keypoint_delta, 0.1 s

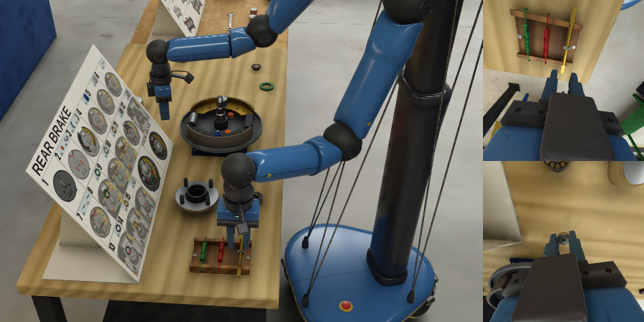R -259 1128 1641, -1 100 0, -19 0 98, 24. L -16 1070 1016, 0 100 0, 100 0 -8, 25. Base. Camera 2038, -1 63 78, 100 1 0

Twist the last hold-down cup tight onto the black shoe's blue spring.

R527460476498500522505500476 L501500500 B500500500
